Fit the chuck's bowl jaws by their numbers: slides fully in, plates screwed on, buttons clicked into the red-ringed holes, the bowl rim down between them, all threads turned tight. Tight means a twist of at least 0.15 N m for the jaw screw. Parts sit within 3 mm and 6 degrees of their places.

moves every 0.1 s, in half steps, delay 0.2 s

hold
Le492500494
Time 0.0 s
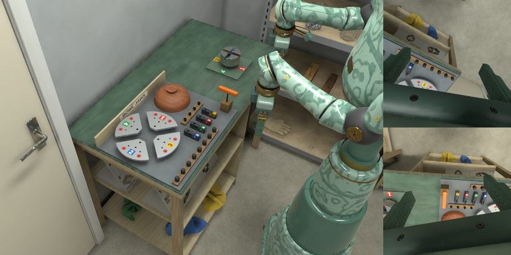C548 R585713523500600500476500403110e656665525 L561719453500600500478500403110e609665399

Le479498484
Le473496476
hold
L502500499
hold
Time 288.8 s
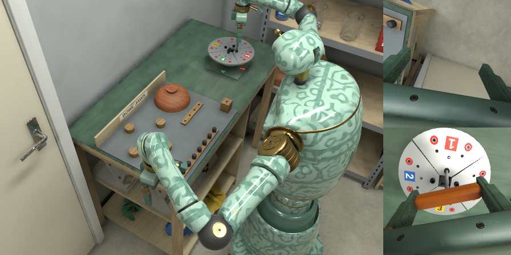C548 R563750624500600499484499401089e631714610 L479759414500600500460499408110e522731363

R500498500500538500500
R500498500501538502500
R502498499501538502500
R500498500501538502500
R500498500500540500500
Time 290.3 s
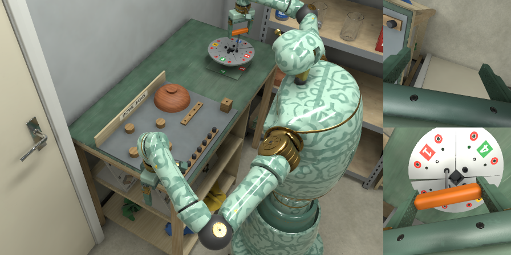C548 R563750624499600499408499462089e631713610 L479758414500600500460499408110e522731363

hold
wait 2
R500498500
R500494500
R500490500
R502488499
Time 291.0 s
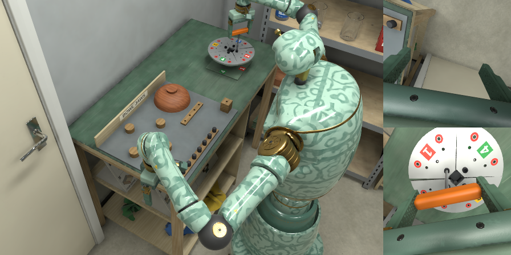C548 R563750624499600499409499459089e631713610 L479758414500600500460499408110e522731363

R503490500
hold
hold
hold
R500488500500496500500
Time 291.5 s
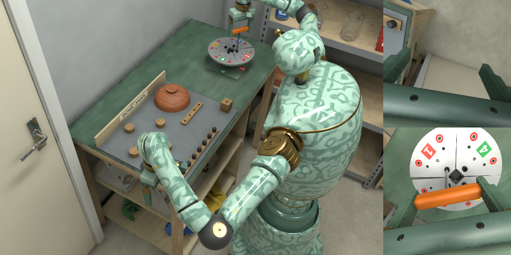C548 R563748624499600499409499459089e631713610 L479758414500600500460499408110e522731363

R500478500500486500500
R500480503501460502500
R499490506501434502500
R498496507500414500500
R498496507500404500500
R499496508501400502500
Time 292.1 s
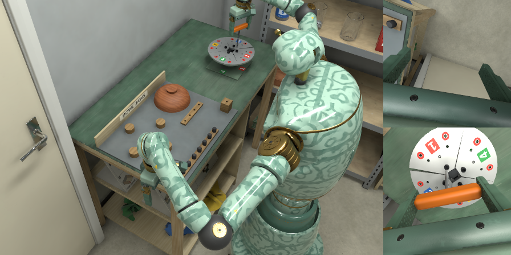C548 R563745625499600499428498430089e630713610 L479758414500600500460499408110e522731363

R499498508501398502500
R499498508503398500500
R498496510503400500500
R498496510501400502500
R499496508500398500500
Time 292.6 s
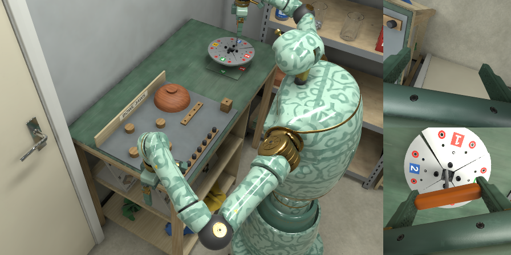C548 R562744627499600499511500401089e628714610 L479758414500600500460499408110e522731363

R499496508502398499500
R498496507503398500500
R496498508501398502500
R499498508500400500500
R499496508500400500500
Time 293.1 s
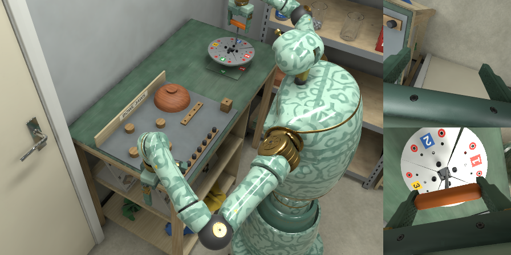C548 R561744630499600500585501448089e626716611 L479759414500600500460499408110e522731363

R499496508503398500500e496498501
R499496508503398500500
R499496508501400502500e496494501
R498496510500400500500e497492500
R498496510502400499500e494494499
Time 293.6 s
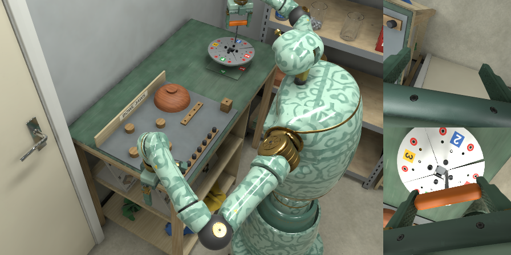C548 R561743632499600500596501527089e624717611 L479759414500600500460499408110e522731363

R498496507502406499500e493494501
R499498506500418500500
R501498504500440500500
R500498503500462500500
R500498500500482500500
